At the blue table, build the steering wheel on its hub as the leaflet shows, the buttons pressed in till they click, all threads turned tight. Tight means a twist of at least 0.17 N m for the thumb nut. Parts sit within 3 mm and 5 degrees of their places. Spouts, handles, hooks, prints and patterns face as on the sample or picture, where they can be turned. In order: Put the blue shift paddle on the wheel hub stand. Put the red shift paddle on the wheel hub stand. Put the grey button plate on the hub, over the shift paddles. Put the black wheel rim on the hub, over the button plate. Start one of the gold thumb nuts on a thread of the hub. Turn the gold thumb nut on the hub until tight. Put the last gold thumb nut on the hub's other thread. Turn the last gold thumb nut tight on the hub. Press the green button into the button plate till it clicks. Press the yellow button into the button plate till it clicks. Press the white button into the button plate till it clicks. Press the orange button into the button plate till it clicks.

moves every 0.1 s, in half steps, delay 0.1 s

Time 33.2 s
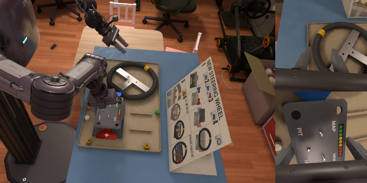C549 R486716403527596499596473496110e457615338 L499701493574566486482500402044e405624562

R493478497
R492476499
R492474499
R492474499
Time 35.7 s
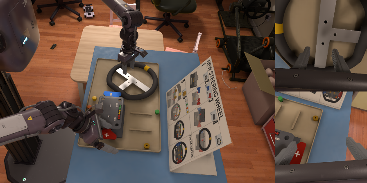C549 R493697358570571507523487404110e394620300 L504718471502600499435501424048e457633527

R508490450516512491500 L500512500e506498491
R505494472505504497500
R502496489
hold
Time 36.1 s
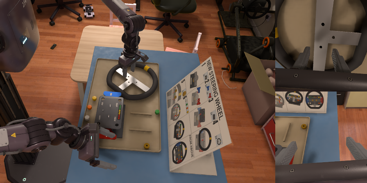C549 R494695346575566507510500401110e383621300 L504721470500600500434500425048e459633524

R498498501500500500500
hold
hold
hold
R498498504 L498500504498500501500
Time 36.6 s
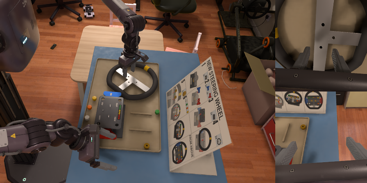C549 R495695346575566507510500401110e383621300 L504721470500600500434501425048e459633524

R499498506 L497500507
hold
hold
R497498502
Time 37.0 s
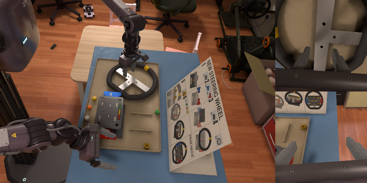C549 R495695346575566507510500401110e383621300 L504721470500600500434500425048e459633524

hold
L498502501
L498508501
L496518501e507496490
L496526501502500499500e507494490
L498524501
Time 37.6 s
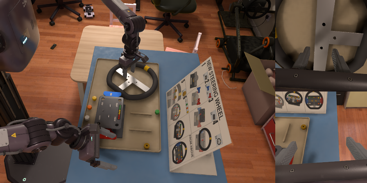C549 R495695346575566507510500401110e383621300 L504723470500600500434500425048e459633524

L498518501
L498512501
L498506501
hold
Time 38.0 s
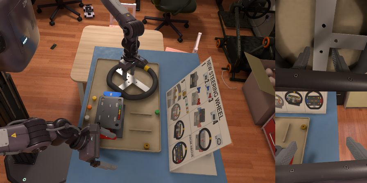C549 R495695346575566507510500401110e383621300 L504728470500600501434501425048e460633523

L497498502500500500460
L497498502500500500460
L498498501499500498460
hold
L497500502500500500463
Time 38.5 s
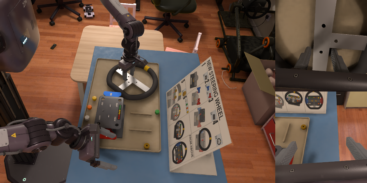C549 R495695346575566507510500401110e383621300 L504728470501600500434501425037e460634523

hold
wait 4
L497488502
L498474501
L501448494e507462500
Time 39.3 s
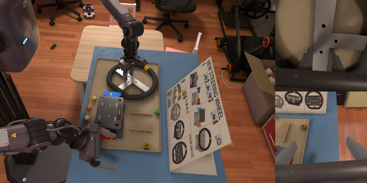C549 R495695346575566507510500401110e383621300 L504728470500600501434501425034e459633523

L495428486e512440496
L491420474e513436491
Re509500499 L485428459e515438480
L482444444499508498500e519434464
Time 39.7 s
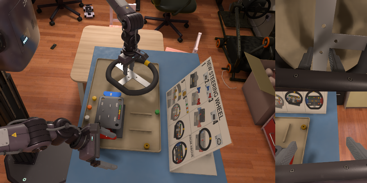C549 R495695346575566507510500401110e383620300 L503715467500600501434501425034e461623523

L478456432499518498500e522436448
L478468432500526500500e520446442
L477480437499532498500e515460445
L478488442499534498500e512480452
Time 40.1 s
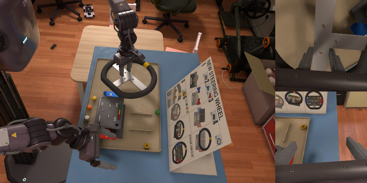C549 R495695346575566507510500401110e383620300 L499706453500600501426500433034e466610513

L479490444497534500500e512494455
L481492442497534500500e511496453
L481494442498534497500e509498451
L481494442499534498500e507494448
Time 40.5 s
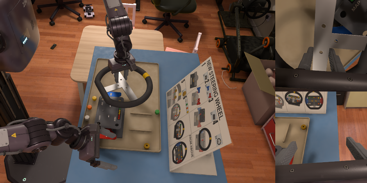C549 R495695346575566507510500401110e383620300 L495705440500600501411500455034e468606502

L479496444497534500500
L479496444497534500500
L480498441499534498500
L477500437499532498500
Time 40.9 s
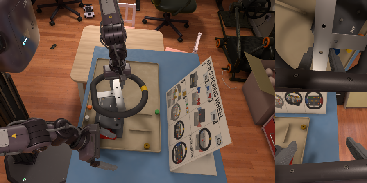C549 R495695346575566507510500401110e383621300 L491705427500600500402500481034e469606492

L478504435497528500500
L479508444497518500500
L485510459499510498500
L490510480
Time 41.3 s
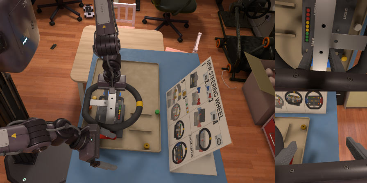C549 R495695346575566507510500400110e383621300 L487707413500600500400500501034e469607479

L497508495
L497504502
hold
hold
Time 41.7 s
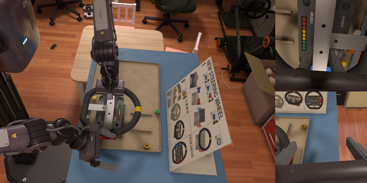C549 R495695346575566507510500401110e383621300 L486710410501600500400501503034e469609475

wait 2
L498494501
hold
L498494501
hold
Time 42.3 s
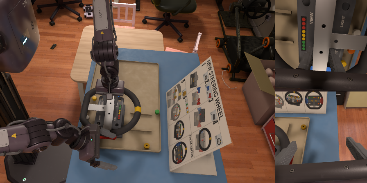C549 R495695346575566507510500401110e383621300 L486710410501600500400501503034e469609475

hold
L497496500497502500500
L496498501
L497500502
L497502502
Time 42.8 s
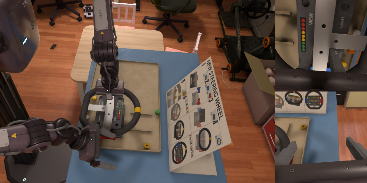C549 R495695346575566507510500401110e383621300 L486710410501600500400501504034e469609475

L497506502
L497508502
L498508501
L498506501
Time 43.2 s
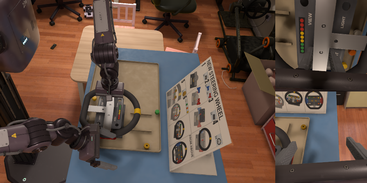C549 R495695346575566507510500401110e383621300 L485712410501600500400501504034e469610475

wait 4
L498496504
hold
hold
L498500504500500500514
hold
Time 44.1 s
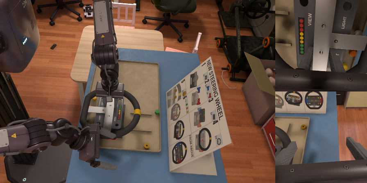C549 R495695346575566507510500401110e383621300 L486713410500600500400500504034e469611475

hold
hold
hold
hold
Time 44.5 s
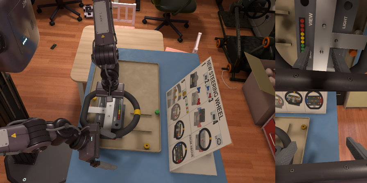C549 R495695346575566507510500401110e383621300 L486714410500600500400500504048e469611475

hold
hold
R507500510498498501460 L497488502
R520504518495496503460 L496474505
R535508529485488510460 L500468517499498498500
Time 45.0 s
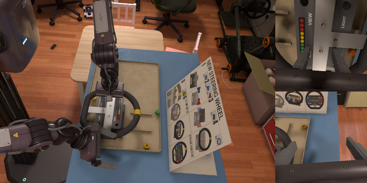C549 R496696347574566508511499401110e385621300 L485712410500600500400500504048e469611475

R548512537476478517500 L503468535499494498500
R548512539467468526460e631478514 L509474565497484492500
R543510536463462531460e631470529 L512480589496472483500
R538510532464458533461e624464542 L513486597491460477500
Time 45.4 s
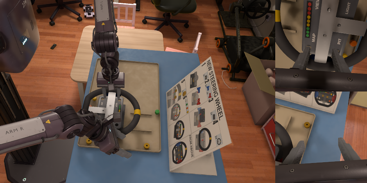C549 R506699354562578507531483407068e406618301 L487706420505600498400505495048e469606485

R533512533469456532500 L512490592487452472500
R531512529472456533500 L513494587485448472500
R533514528474454533500 L513492584482446471500
R534518530478450535500 L513494584479448471500
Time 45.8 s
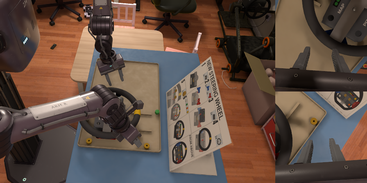C549 R514702361539592504565476428035e431611311 L491704440527596494412522458048e466605508

R534522530481450536500 L515494586476450473500e457510595
R532524531484450533500 L515494586471450474500e447516597
R531528529488452531500 L515494586469452473500e433526602
R527536525493462525500 L512494585466454473500e414532606
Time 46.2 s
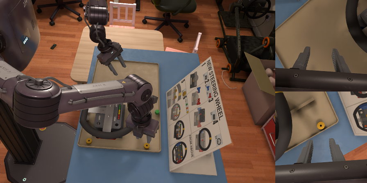C549 R522708367512599501592490461035e451608330 L494703458549587490440525424048e457608529

R522540521497474517500 L512492585464456474500e389542606
R513536511499486508500 L511490588463460475500e358554604
R502524503500494503500 L512490592464466477500e345550586
R498512497 L512490592474474481500e367532558
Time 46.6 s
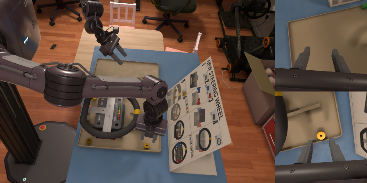C549 R527716371500600500597500478035e462614348 L497702477567573487472509404048e432617553

R498504497 L510492579483484487500e403516530
L507496554
L505498531496498498500
L504496512
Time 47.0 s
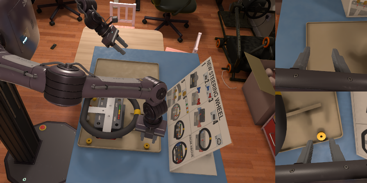C549 R527717371500600500598500478035e462615349 L499701492574566487482500402048e409621561

L500498503
hold
hold
hold
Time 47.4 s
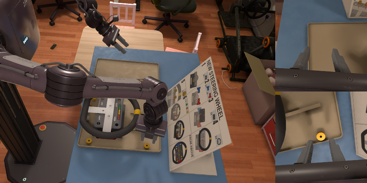C549 R527717371500600500598500478035e462615349 L500701494574566486482500402048e407621561

hold
R498498497 L499498496
R497498495 L498498494
hold
hold
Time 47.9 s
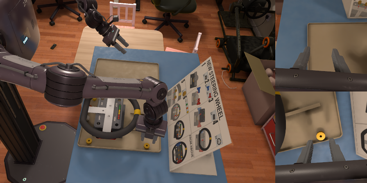C549 R527717371500600500598500478035e462615349 L500701493574566487483500402048e408621561

hold
R496508498
R496520498
R496530498
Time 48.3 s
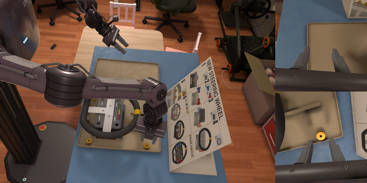C549 R527718370500600500598500478035e462615349 L500701493574566487482500402048e408621561

R496536498
R496530498
R496522498
R499516498
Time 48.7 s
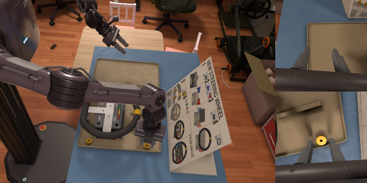C549 R527725370500600500598500478035e463619351 L500701493574566487482500402048e408621561

R497518500
R497516500
R496512498
R496506498
